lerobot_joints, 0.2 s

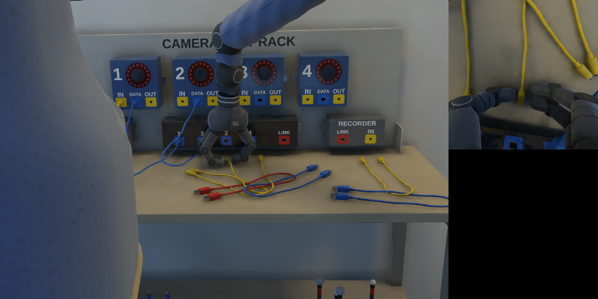R joints 90 40 -114 77 -59 2 32, 910 -370 807, 12 4 -99, -11 99 3, 26, tips 0 -25 158, 15 23 160, -15 24 160. Torso joints 748. Camera -501 -284 1294, 95 -5 -30, -6 -100 -3
{"j1.pos": 89.8, "j2.pos": 40.4, "j3.pos": -114.3, "j4.pos": 77.0, "j5.pos": -59.1, "j6.pos": 2.5, "j7.pos": 31.7, "grip.pos": 17, "thumb_x.pos": 0.0, "thumb_y.pos": -24.7, "thumb_z.pos": 158.5, "index_x.pos": 15.2, "index_y.pos": 23.2, "index_z.pos": 160.1, "middle_x.pos": -15.2, "middle_y.pos": 23.8, "middle_z.pos": 160.1, "t1.pos": 747.7}

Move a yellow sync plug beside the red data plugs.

{"j1.pos": 91.5, "j2.pos": 41.2, "j3.pos": -113.6, "j4.pos": 78.4, "j5.pos": -61.0, "j6.pos": 2.7, "j7.pos": 32.1, "grip.pos": 17, "thumb_x.pos": 0.0, "thumb_y.pos": -24.6, "thumb_z.pos": 158.5, "index_x.pos": 15.2, "index_y.pos": 23.4, "index_z.pos": 160.2, "middle_x.pos": -15.2, "middle_y.pos": 24.6, "middle_z.pos": 160.1, "t1.pos": 747.8}
